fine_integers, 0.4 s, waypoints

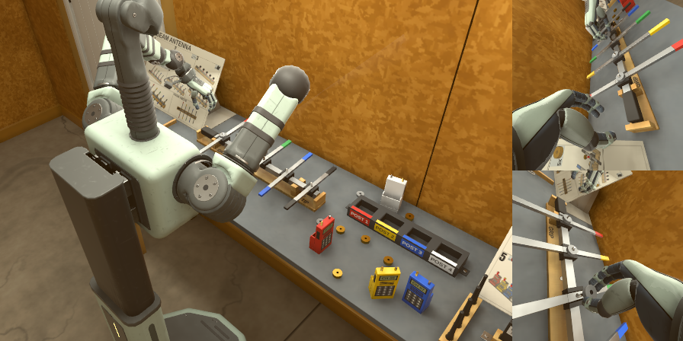R 498 40 112, 1 1 -100, 77 64 2, 19, tips 13 24 104, 20 56 106, 5 55 105, -8 36 48. L 520 363 130, 0 0 -100, -50 86 0, 35, tips 13 -16 104, 20 -63 105, 6 -64 106, -8 -34 56. Base. Camera -376 -761 1031, 55 53 -65, 68 -73 -2
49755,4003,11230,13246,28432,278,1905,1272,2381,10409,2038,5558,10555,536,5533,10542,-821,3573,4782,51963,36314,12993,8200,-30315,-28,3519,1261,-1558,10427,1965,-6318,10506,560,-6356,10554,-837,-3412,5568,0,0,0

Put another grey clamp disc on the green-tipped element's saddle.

49763,4045,9575,13198,28468,154,380,1279,2684,10355,2020,5497,10495,535,5270,10435,-821,3479,5084,51989,36241,13018,8201,-30316,-44,3444,1279,-1621,10444,1961,-6287,10551,557,-6363,10550,-835,-3411,5534,27,7,1
